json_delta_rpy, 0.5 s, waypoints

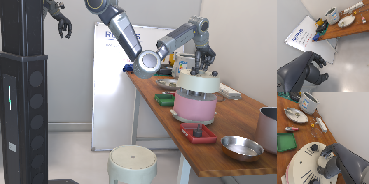R 458 -516 244, -1 1 -100, 99 -16 -1, 32, tips 14 24 124, 24 69 125, 6 71 125, -10 43 56, -22 42 51. L 386 309 314, 0 0 -100, -100 9 0, 23, tips 15 -28 124, 24 -66 126, 7 -66 125, -10 -40 66, -22 -39 60. Base. Camera -731 -883 460, 83 48 -28, 52 -85 9

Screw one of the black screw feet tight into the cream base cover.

{"right": {"position": {"x": 0.0, "y": 0.0, "z": -22.0}, "rotation": {"roll": -0.1, "pitch": -0.1, "yaw": -0.1}, "grip": 0.18, "thumb": {"thumb_x": 4.0, "thumb_y": 27.0, "thumb_z": -8.0}, "index": {"index_x": -2.1, "index_y": -12.9, "index_z": -3.8}, "middle": {"middle_x": -0.1, "middle_y": -13.4, "middle_z": -4.4}, "ring": {"ring_x": -0.4, "ring_y": -0.4, "ring_z": 0.0}, "little": {"little_x": 0.7, "little_y": -0.9, "little_z": 0.7}}, "left": {"position": {"x": -0.1, "y": 1.0, "z": -0.2}, "rotation": {"roll": 0.0, "pitch": 0.0, "yaw": 0.2}, "thumb": {"thumb_x": -0.2, "thumb_y": 0.2, "thumb_z": 0.0}, "index": {"index_x": 0.0, "index_y": -0.9, "index_z": -0.2}, "middle": {"middle_x": 0.0, "middle_y": -0.1, "middle_z": 0.0}, "ring": {"ring_x": -0.1, "ring_y": 0.1, "ring_z": -0.1}, "little": {"little_x": 0.3, "little_y": 0.0, "little_z": 0.1}}}
